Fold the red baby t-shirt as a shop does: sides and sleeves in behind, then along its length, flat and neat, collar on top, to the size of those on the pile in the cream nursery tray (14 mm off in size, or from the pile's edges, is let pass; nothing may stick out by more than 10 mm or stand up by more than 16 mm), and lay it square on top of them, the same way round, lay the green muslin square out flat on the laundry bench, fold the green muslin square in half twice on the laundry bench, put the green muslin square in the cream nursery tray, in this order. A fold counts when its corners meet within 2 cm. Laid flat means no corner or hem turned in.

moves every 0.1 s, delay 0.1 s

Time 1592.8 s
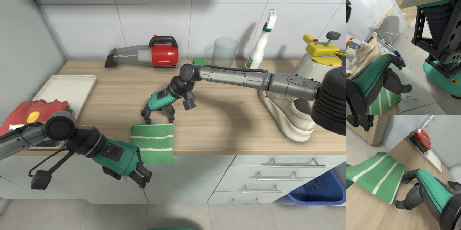C549 R487618349499600500400499496063t515508624i524586626m506586626r491541566l478539560e574548302 L470614294506600498403506522057t515489625i524417626m506417626r490460566l478461560e379561251 E500546

R500495501m500500499
R501492501
R502489501e502491501
R502487501
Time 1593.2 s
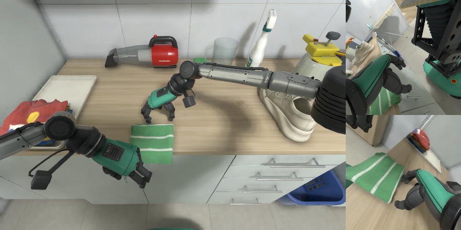C549 R487615350500600500400500496063t515508624i524586626m506586625r491541566l478539560e574547302 L470614294506600498403506522057t515489625i524417626m506417626r490460566l478461560e379561251 E500546

R503487500
R505490499499502501500
R507493498499504502500
R510495497499506502500
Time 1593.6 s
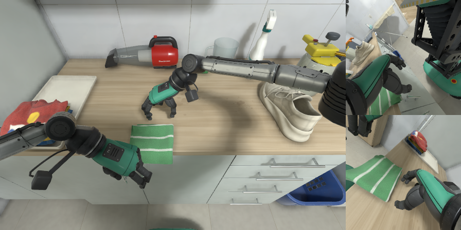C549 R489611350499600500400499497063t515508624i524586626m506586625r491541566l478539560e577544302 L470614294506600498403506522057t515489625i524417626m506417626r490460566l478461560e380562252 E500546

R512494496499507503500
R514493495499507504500
R515493495498508504500
R515493495498509504500
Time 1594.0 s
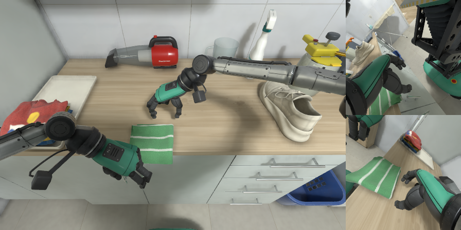C549 R494608348494600499400494507063t515508624i524586626m506586625r491541566l478539560e585543299 L470614294506600498403506522057t515489625i524417626m506417626r490460566l478461560e379562251 E500546

R515492495499509505500
R515492495499508505500
R515493495498508504500e518494489
R514494496498508503500
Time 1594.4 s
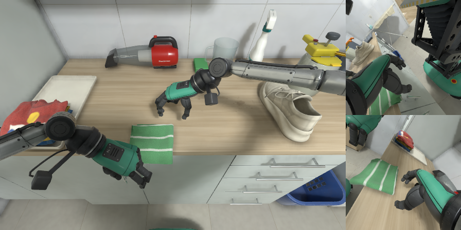C549 R500605346487599498403488520063t515508624i524586626m506586625r491541566l478539560e595542294 L470614294506600498403506522057t515489625i524417626m506417626r490460566l478461560e379562251 E500546

R512494496499507503500
R510495496499506503500
R509496497499505503500
R505498498
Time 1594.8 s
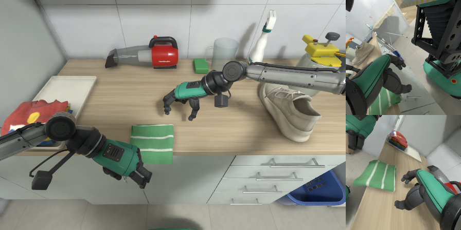C549 R505602344482598498406484531063t515508624i524586626m506586625r491541566l478539560e601540290 L470614294506600498403506522057t515489625i524417626m506417626r490460566l478461560e379562252 E500546

hold
hold
B499500500
B493503500
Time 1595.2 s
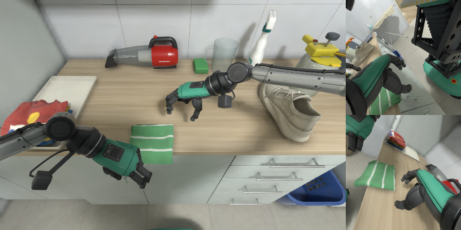C549 R506602344481598498407482533063t515508624i524586626m506586625r491541566l478539560e603540288 L470614294506600498403506522057t515489625i524417626m506417626r490460566l478461560e379562252 E500546

B483508500
B471513501
B462517501
B456520501
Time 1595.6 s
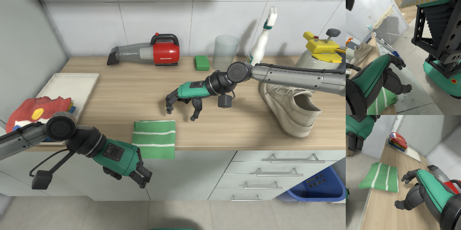C549 R506602343480598497407482533063t515508624i524586626m506586625r491541566l478539560e602540287 L470614293506600498403506522057t515489625i524417626m506417626r490460566l478461560e379561250 E500546

B454521501
B455520501
B461517501
B470513501
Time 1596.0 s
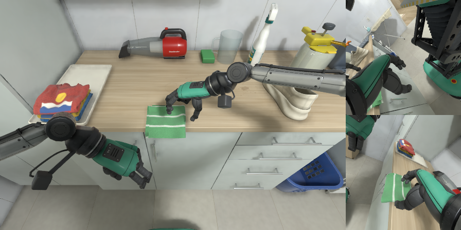C549 R507602344481598498407483533063t515508624i524586626m506586625r491541566l478539560e603540289 L470614294506600499403506522057t515489625i524417626m506417626r490460566l478461560e380562252 E500546

B481508501
R502501503
hold
hold
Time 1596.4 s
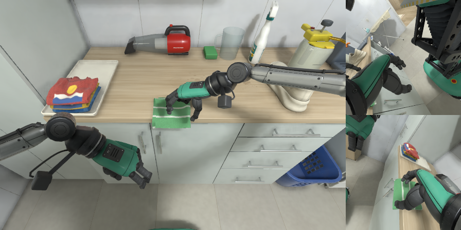C548 R507601344481598498407483533063t515508624i524586626m506586625r491541566l478539560e603540290 L470614295506600499403506522057t515489625i524417626m506417626r490460566l478461560e380562253 E500546

hold
hold
hold
hold
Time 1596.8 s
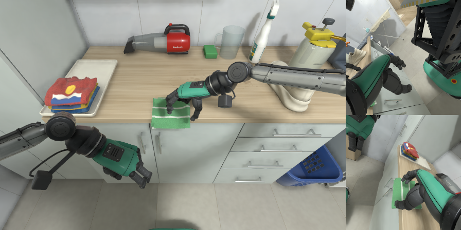C549 R507602344481598498407483533063t515508624i524586626m506586625r491541566l478539560e603540288 L470614294506600498403506522057t515489625i524417626m506417626r490460566l478461560e379562251 E500546

hold
hold
hold
R502500499500501502500 L499500502500497498500m500499500
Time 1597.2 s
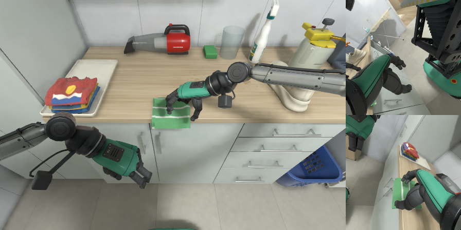C549 R506602344481598498407483533063t515508624i524586626m506586625r491541566l478539560e603540288 L470614294506600498403506522057t515489625i524417626m506417626r490460566l478461560e379562251 E500546

R504501498500503503500t500499500m500501500 L497500505501494496500t500501500i500499500m500498500
R506502498500504504500 L496501507501492495500
R507502499501504504500i500501499 L496501508501492495500t500502500i500498500
R508502499501505505500 L497501509501491494500t500501500
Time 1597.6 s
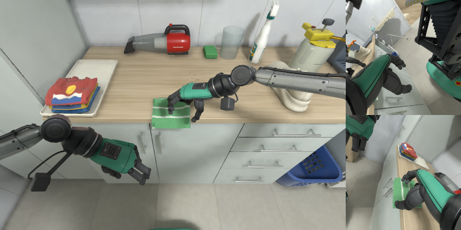C549 R508602344477597498409479537064t515507624i524586626m506587625r491541566l478539560e605541286 L469614296511599500402511515058t515490625i524417626m507416626r490460566l478461560e378559249 E500546

R508502499500505505500t500499500i500502500m500501500 L496502510501490494500t500502500i500498500m500498500
R507503498500505506500 L496502510501489493500
R507503498501505506500t500498500m500502500 L497501511501489492500t500502500i500498500
R508503498501506506500 L497502511501488493500
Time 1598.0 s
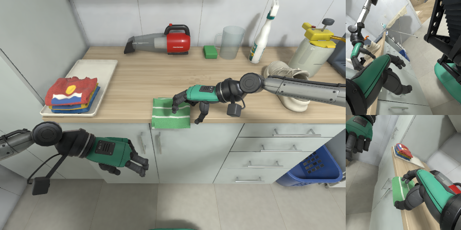C549 R511603343469595501414472543066t515506624i524588625m506587625r491541566l478539560e609543282 L468615301520598504402520500062t515492625i524415626m507414626r490460566l478461560e376556245 E500546

R508503499500506507500t500498500i500501500 L497502511501488492500t500502500i500498500m500498500
R508504499500506507500 L498502512501487492500
R508504498501507507500t500498500i500502500m500502500 L499502512501486492500t500502500i500498500m500498500
R507504498501507507500 L499502513502486491500
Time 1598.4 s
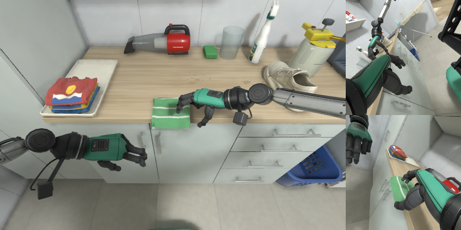C549 R514605343460592505422463550069t515505624i524589626m506589625r491541566l478539560e613546276 L467616306530595510407532483066t515493625i524413626m507413625r490460566l478461560e374553242 E500546

R506504498501507508500t500498500i500502500 L499503513502486491500t500502500i500498500m500498500
R505505498500507508500 L501503512502486491500t500502500
R504505499500507508500t500498500i500502500m500502500 L503502512502486491500t500502500i500498500m500498500
R503505499501507508500 L504503512503485492500
